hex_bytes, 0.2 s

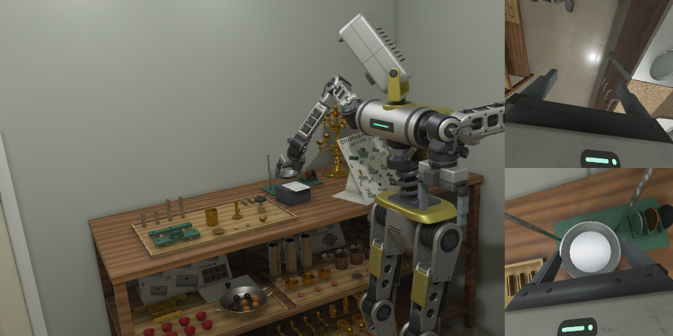R 104 683 2213, -25 81 53, 91 0 42, 105. L 415 475 1114, 0 100 0, 41 0 -91, 110. Base. Camera 774, -2 28 96, 100 9 0

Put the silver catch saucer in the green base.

7747FB98E8008008002F0800800800800800800000800800800
